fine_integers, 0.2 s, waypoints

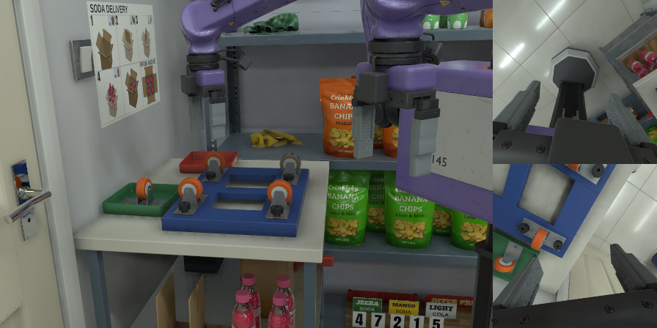R 419 -411 231, 0 0 -100, 0 100 0, 94. L 355 47 265, 0 0 -100, 0 -100 0, 94. Base. Camera 822 514 447, -45 -85 -28, -88 48 -3
41883,-41142,23132,-7,31400,0,9400,35540,4668,26493,31406,14,10,9400,0,0,0

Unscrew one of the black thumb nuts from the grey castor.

40953,-41472,22816,4364,31097,-3,8300,35561,4683,26484,31405,15,1,9400,3,0,-1
